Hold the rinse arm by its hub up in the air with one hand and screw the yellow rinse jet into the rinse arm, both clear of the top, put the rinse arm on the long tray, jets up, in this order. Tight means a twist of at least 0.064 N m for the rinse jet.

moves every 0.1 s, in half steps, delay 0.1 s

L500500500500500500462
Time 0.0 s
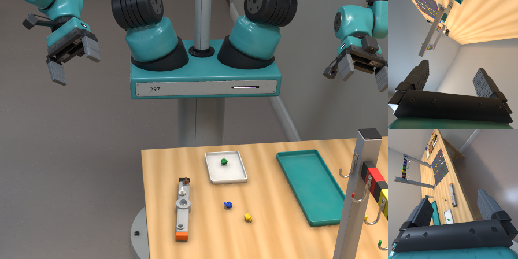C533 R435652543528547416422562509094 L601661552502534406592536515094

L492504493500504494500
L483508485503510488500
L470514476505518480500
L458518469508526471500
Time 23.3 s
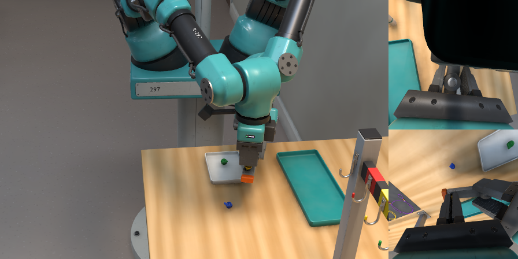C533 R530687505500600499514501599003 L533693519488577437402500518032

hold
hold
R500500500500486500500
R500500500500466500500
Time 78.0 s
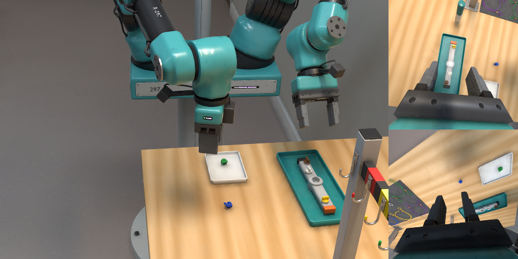C533 R508675503501600500515500599035 L572680532511576436402500482060

hold
hold
hold
hold
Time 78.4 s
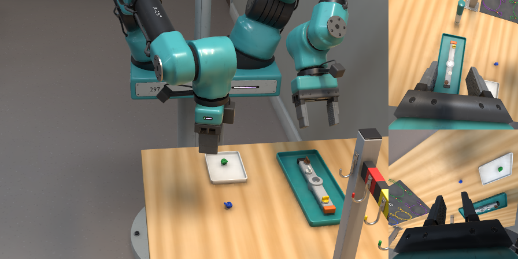C533 R508675503501600500515500599035 L572680532511576436402500482060

hold
hold
hold
hold
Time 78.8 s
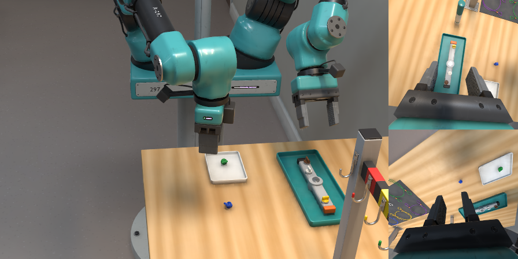C533 R508675503501600500515500599035 L572680532511576436402500482060

done
